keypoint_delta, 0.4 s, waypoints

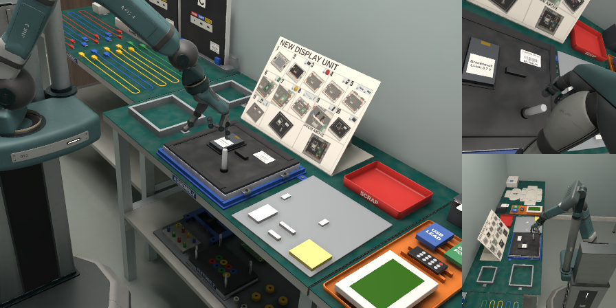R -31 753 1306, -22 97 -4, 97 22 8, 72, tips 15 -12 123, 16 106 123, 6 43 74. Base. Camera 900, 2 53 85, 100 -4 0

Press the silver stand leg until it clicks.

R499514479487493513495501500t500500500i500500500m500500499 B500500500
